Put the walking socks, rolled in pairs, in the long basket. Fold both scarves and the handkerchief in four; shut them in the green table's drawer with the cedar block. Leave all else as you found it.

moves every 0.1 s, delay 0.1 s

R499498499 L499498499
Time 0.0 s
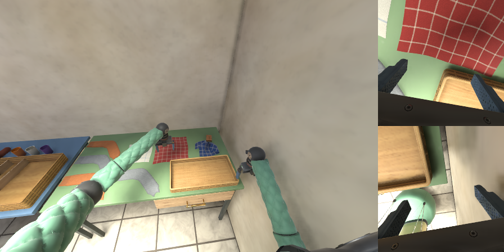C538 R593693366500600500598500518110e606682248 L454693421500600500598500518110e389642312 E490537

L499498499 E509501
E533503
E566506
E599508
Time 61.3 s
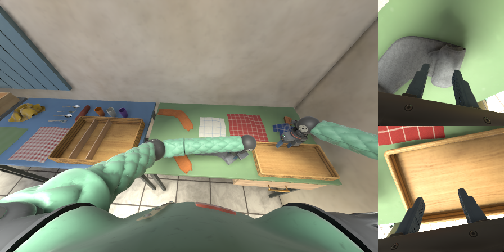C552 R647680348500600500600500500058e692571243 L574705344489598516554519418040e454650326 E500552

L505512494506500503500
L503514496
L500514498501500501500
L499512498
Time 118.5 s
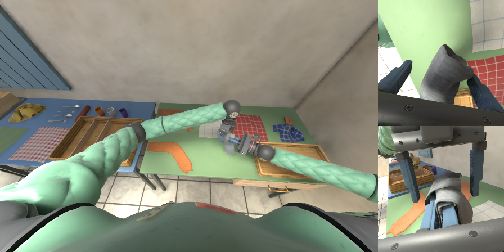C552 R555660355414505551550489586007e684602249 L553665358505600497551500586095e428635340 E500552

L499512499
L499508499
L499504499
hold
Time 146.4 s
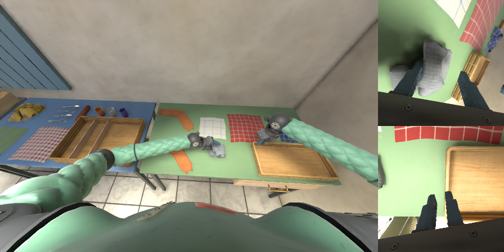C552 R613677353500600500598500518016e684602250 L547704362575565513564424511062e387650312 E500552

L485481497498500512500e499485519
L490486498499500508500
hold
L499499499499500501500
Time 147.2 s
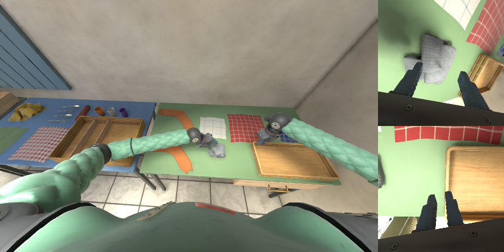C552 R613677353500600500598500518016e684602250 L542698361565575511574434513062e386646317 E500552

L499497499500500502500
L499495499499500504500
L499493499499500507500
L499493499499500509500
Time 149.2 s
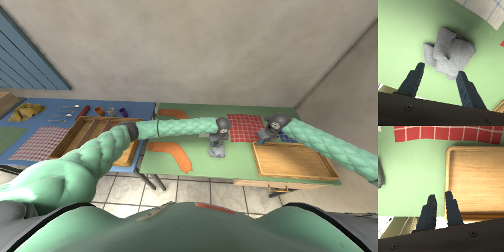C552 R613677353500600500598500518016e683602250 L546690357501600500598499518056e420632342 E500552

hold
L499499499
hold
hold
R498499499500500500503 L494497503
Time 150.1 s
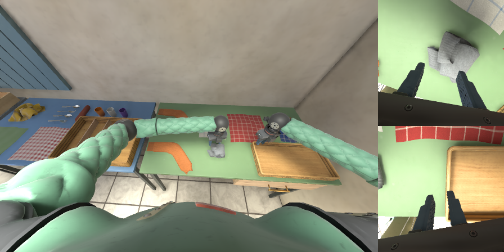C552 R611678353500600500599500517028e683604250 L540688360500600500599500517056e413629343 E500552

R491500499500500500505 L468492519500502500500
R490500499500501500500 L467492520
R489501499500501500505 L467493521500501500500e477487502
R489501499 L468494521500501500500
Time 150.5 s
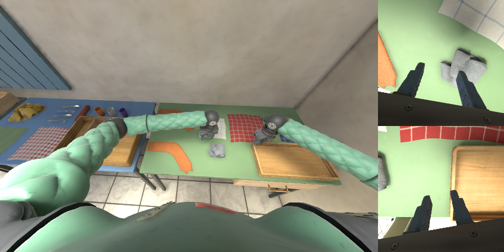C552 R608678353500600500599500516038e681608251 L527686369500600500599500515056e401624343 E500552

R489501500500500500506 L468494522
R488501500500501500500 L468494522500501500500
R488502500500501500505 L468495522500502500500
R487502499 L467496523
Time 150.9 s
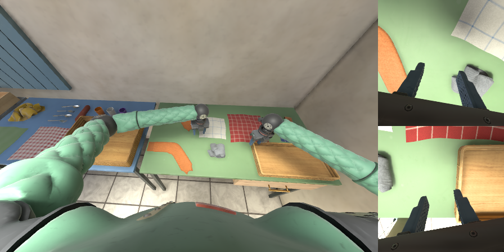C552 R603679353500600500599500516049e679612253 L514684379500600500599500513056e391619342 E500552

R487502499500501500505 L469496523501501500500e484488500
R486502500 L469496523501501500500
R486502500500500499506 L469496523500502500500
R486502500500500500500 L469498524
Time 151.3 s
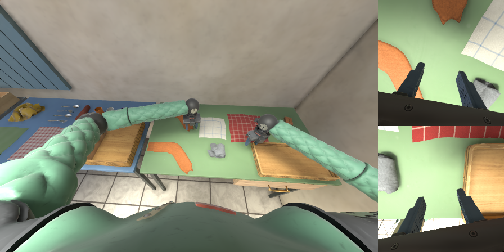C552 R598681353500600500599500515060e676617255 L501683389500600500599500511056e383615340 E500552

R486502500500501500505 L470498524500501500500
R485503500 L470499523500502500500
R485503500500500500506 L470499524e492490501
R484502500500500500500 L469500525501502501500
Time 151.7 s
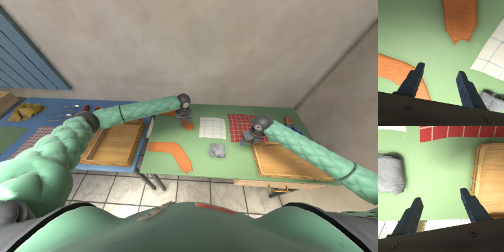C552 R592683354500600500599500514071e673622257 L488683399500600500600500508056e377611339 E500552

R483502500500500500506 L470500524501502500500
R482503500 L469502524500502500500
R481503501500501500505 L469502525
R481503501 L470503525500502500500
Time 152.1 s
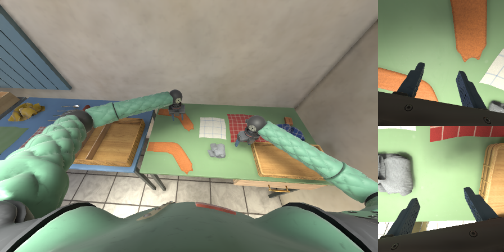C552 R586684354500600499599500514077e670626259 L477684409500600500600500506056e373609338 E500552

R481503501500500500506 L470504525
R481503500 L470504526501502500500
R480504501501500500506 L470504526501502500500e503495505
R479505501 L471504527500502500500e505495506
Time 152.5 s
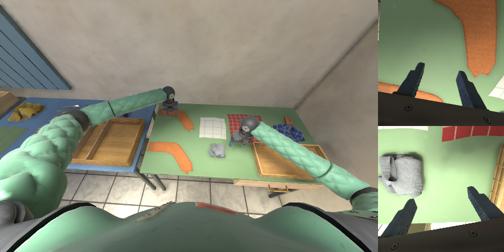C552 R577687355500600499599500513094e664634263 L463686422500600500600500503056e371606337 E500552

R479505501500500500505 L473504527500502500500e508497507
R479506501 L474506527
R479506501500501500506 L474506528501502500500
R480507501 L476506528
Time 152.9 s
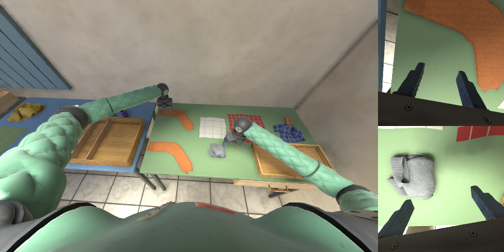C552 R570689356500600499599500513099e659638266 L453688432500600499600500501056e372605339 E500552

R479508500500500500505 L477506529501502500500
R480509501 L480505529
R480512501 L482505530500502500500
R482516500 L484505529
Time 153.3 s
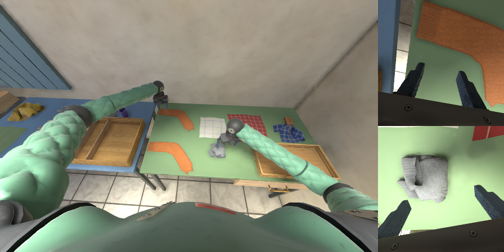C552 R561694357500600499599500513110e651645269 L443692447501600500600499498056e378605342 E500552

R484520500 L488505527501502501500e531498517
R489519500 L491504521
R491515499 L494502515
R495507499 L496500507
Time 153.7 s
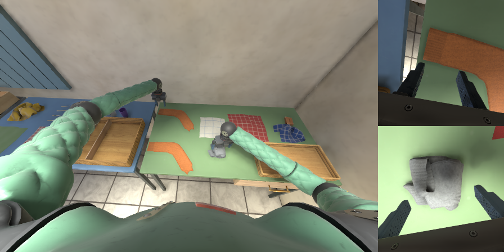C552 R555702357500600499599500513110e646650270 L438695457500600500600500495056e386604346 E500552

hold
hold
hold
hold
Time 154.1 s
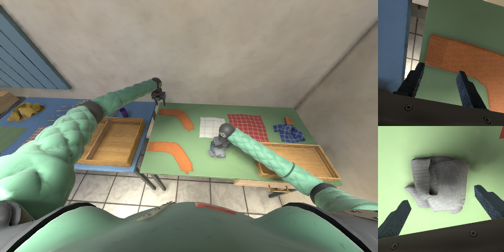C552 R554703357500600499599500513110e646650270 L438695459500600500600500495056e386604347 E500552

hold
R501499499
R501499499 L501498499
hold
hold
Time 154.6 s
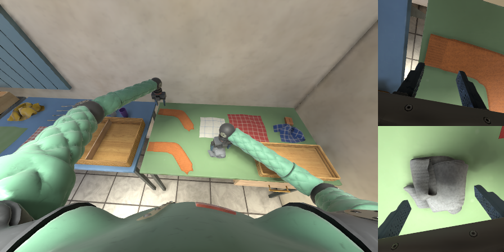C552 R554703357500600499599500513110e646650270 L438695459500600500600500495056e387604347 E500552

hold
R499502500
R499505500e496500505
R499508499e496501504
R499510499
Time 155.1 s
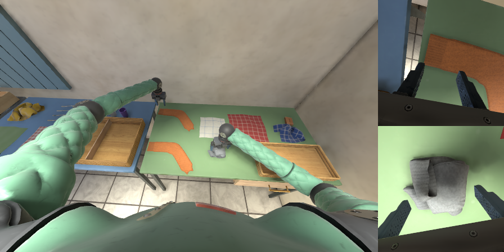C552 R554705357500600499599500513110e646650270 L438695459500600500600500495056e387604347 E500552

R498514499
R498514500501501501500
R497513500
R498512500
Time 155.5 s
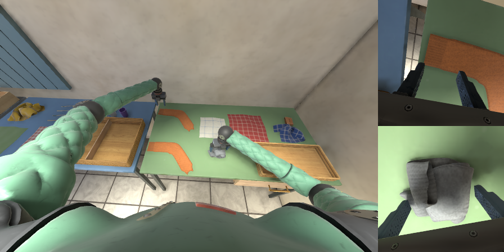C552 R554712357499600500599501512110e644652268 L438695459500600500600500495056e387604347 E500552

R499509500
R499506499
R499503499
hold
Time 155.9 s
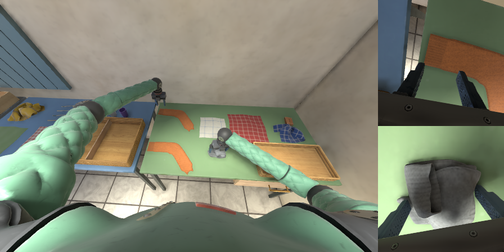C552 R553716357499600500599501512110e643653268 L438695459500600500600500495056e387604347 E500552

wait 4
R500499499
hold
R500500499
hold
R499500499
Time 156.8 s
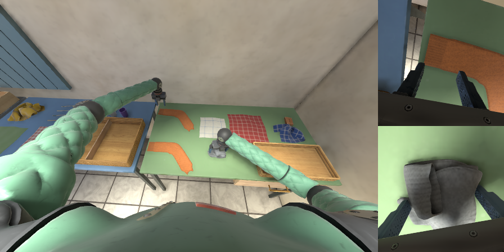C552 R553716358499600500599501512110e643653268 L438695459500600500600500495056e387604347 E500552

hold
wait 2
R500499499500500500497
hold
hold
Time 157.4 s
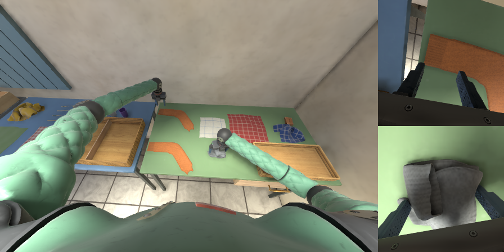C552 R553716358499600500599501512109e643653268 L438695459500600500600500495056e387604347 E500552

R500498499500500500497
hold
R499499499500500500497
R499499499
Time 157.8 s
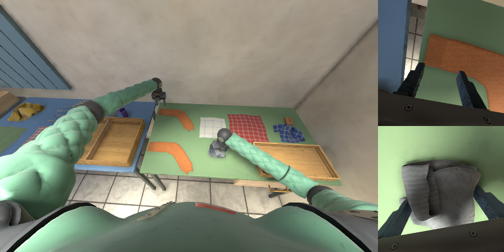C552 R553716358499600500599501512101e643653268 L438695459500600500600500495056e387604347 E500552

R500499499500500500497
hold
hold
R499498499501500500497
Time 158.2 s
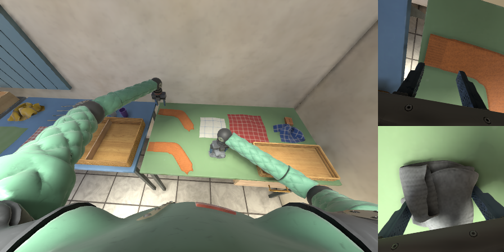C552 R553716357499600500599502512098e643653268 L438695459500600500600500495056e387604347 E500552

hold
R500499499500500500497
hold
R499499499500500500497
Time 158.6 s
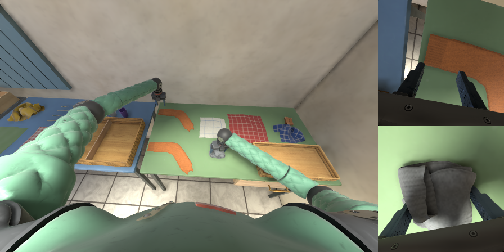C552 R553716357498600500599502512092e643653268 L438695459500600500600500495056e387604347 E500552

hold
R499499499500500500497
hold
R500498499500500500497
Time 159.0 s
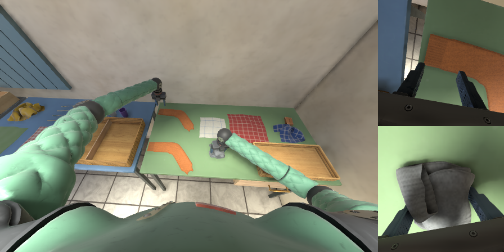C552 R553717357498600500599502512086e643653268 L438695459500600500600500495056e387604347 E500552

hold
R500499499500500500497
hold
hold
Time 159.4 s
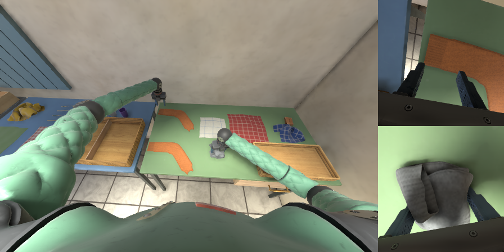C552 R553716357498600500599502512080e643653268 L438695459500600500600500495056e387604347 E500552

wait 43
R500498499500500500497
hold
hold
hold
R499499499500500500497
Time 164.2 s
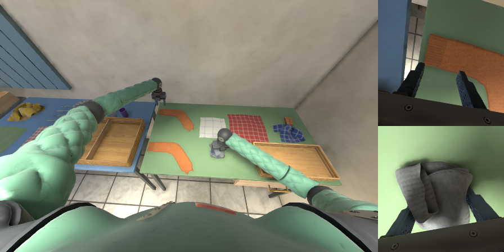C552 R553716357498600500599502512077e643653268 L438695459500600500600500495056e387604347 E500552

hold
R500499499501500499497
hold
R499499499500500500497
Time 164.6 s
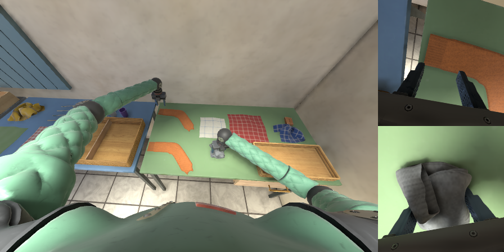C552 R553716357499600501599501512072e643653268 L438695459500600500600500495056e387604347 E500552

hold
hold
R500499499500500500497
hold
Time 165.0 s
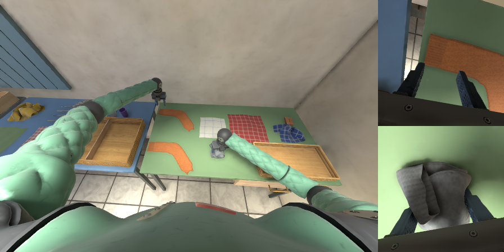C552 R553716357499600500599501512066e643653268 L438695459500600500600500495056e387604347 E500552

R500499499500500500497
hold
R500499499500500500497
hold
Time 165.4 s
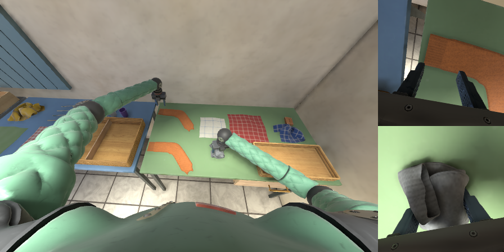C552 R553716357498600500599502512061e643653268 L438695459500600500600500495056e387604347 E500552

R500499499500500500497
hold
R499499499500500500497
hold
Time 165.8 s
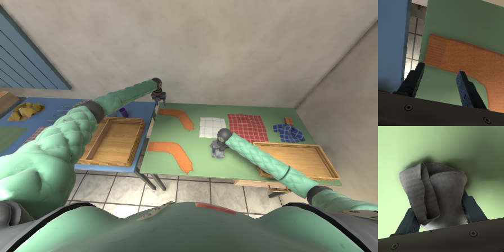C552 R553716357498600500599502512055e643653268 L438695459500600500600500495056e387604347 E500552

R500499499500500500497
hold
R500499499501500499497
hold
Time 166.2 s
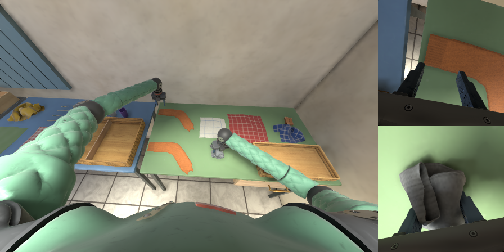C552 R553716357499600500599501512050e643653268 L438695459500600500600500495056e387604347 E500552

R499499499500500500500
hold
R500499499500500500497
hold
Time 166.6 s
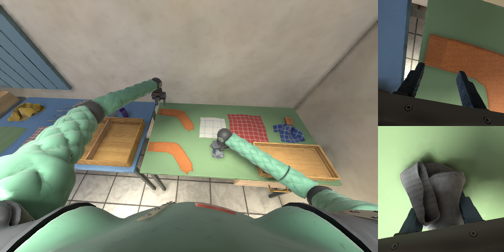C552 R553716357499600500599501512047e643653268 L438695459500600500600500495056e387604347 E500552

R500499499500500500497
hold
R499499499500500500497
hold
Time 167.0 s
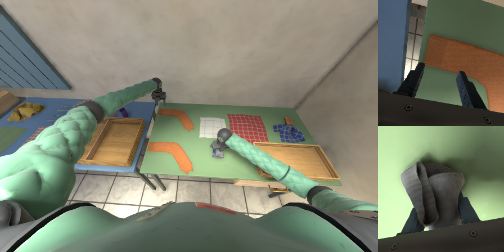C552 R553716357498600500599502512042e643653268 L438695459500600500600500495056e387604347 E500552

R500499499500500500497
hold
hold
hold
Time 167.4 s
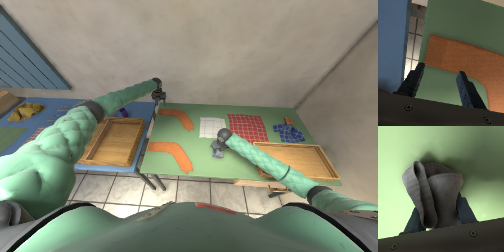C552 R553716357498600500599502512040e643653268 L438695459500600500600500495056e387604347 E500552

R499499499500500500497
hold
R500499500500500500497
hold
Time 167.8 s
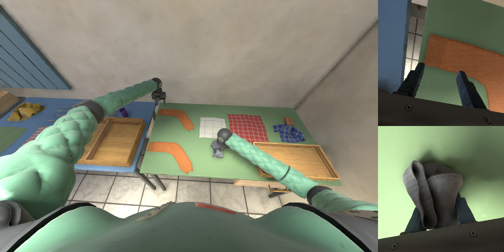C552 R553716358498600500599502512036e643653268 L438695459500600500600500495056e387604347 E500552

R500499499500500500497
hold
R500499499500500499497
hold
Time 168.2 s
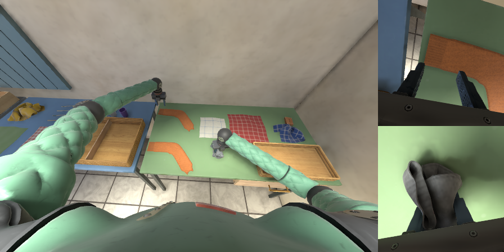C552 R553716358499600500599501512032e643653268 L438695459500600500600500495056e387604347 E500552

R499499499500500500497
hold
hold
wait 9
R500491499
